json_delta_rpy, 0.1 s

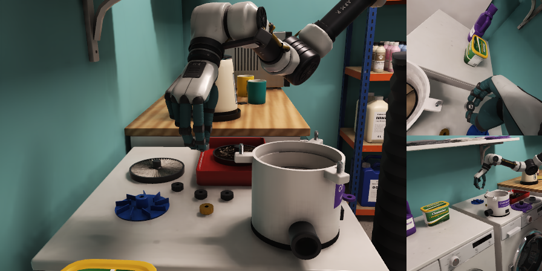R 542 -458 170, 0 1 -100, 100 4 0, 16, tips 15 31 124, 24 63 125, 6 60 125, -10 42 56, -22 42 51. Base. Camera 1071 -185 354, -86 -43 -28, -44 90 -3

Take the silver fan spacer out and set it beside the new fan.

{"arm": {"position": {"x": 2.2, "y": -8.6, "z": -19.6}, "rotation": {"roll": 0.0, "pitch": 0.1, "yaw": -0.4}, "grip": 0.01}}
